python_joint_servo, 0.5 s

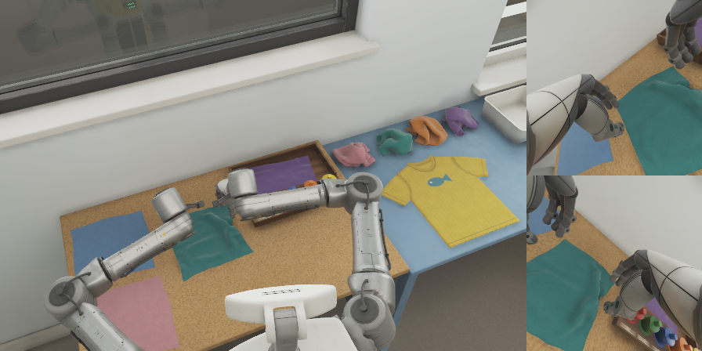R joints 80 48 -69 113 58 -82 77, 672 -73 121, -5 -1 -100, 99 10 -5, 42, tips 14 22 134, 25 79 135, 6 80 136, -11 81 132. L joints 73 46 -60 112 54 -91 77, 678 96 121, -6 0 -100, -100 -1 6, 36, tips 15 -28 133, 24 -77 135, 6 -84 135, -11 -81 132. Torso joints 561. Base. Camera -301 171 1338, 64 -24 -73, -37 -93 -2
right.servo_j([1.402, 0.835, -1.207, 1.964, 1.010, -1.434, 1.336])
right.gripper.move(0.042)
right.move_thumb(0.014, 0.022, 0.134)
right.move_index(0.025, 0.079, 0.135)
right.move_middle(0.006, 0.080, 0.136)
right.move_ring(-0.011, 0.081, 0.132)
left.servo_j([1.282, 0.797, -1.046, 1.950, 0.941, -1.594, 1.337])
left.gripper.move(0.036)
left.move_thumb(0.015, -0.028, 0.133)
left.move_index(0.024, -0.077, 0.135)
left.move_middle(0.006, -0.084, 0.135)
left.move_ring(-0.011, -0.081, 0.132)
torso.move(0.561)
base.move(0.000, 0.000, 0.000)

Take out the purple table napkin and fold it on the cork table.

right.servo_j([1.438, 0.742, -1.228, 1.667, 0.988, -1.356, 1.233])
right.move_index(0.025, 0.080, 0.135)
left.servo_j([1.341, 0.701, -1.073, 1.627, 0.920, -1.453, 1.165])
left.gripper.move(0.041)
left.move_thumb(0.014, -0.022, 0.133)
left.move_index(0.025, -0.079, 0.135)
left.move_middle(0.006, -0.080, 0.135)
torso.move(0.562)
